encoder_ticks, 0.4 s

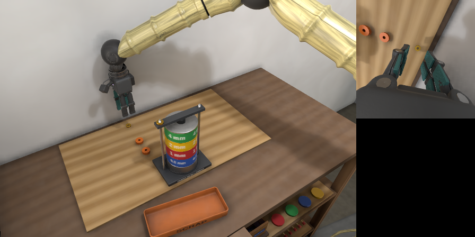R joints 119 31 29 69 134 64 -31, 917 -406 112, -1 1 -100, 69 -72 -1, 40. Torso joints 596. Base. Camera 552 348 748, 16 -74 -65, -98 -18 -3
3403,2403,2376,2828,3578,2772,1692,40,596,0,0,2048

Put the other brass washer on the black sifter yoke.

3382,2395,2361,2818,3587,2741,1718,40,595,0,0,2048
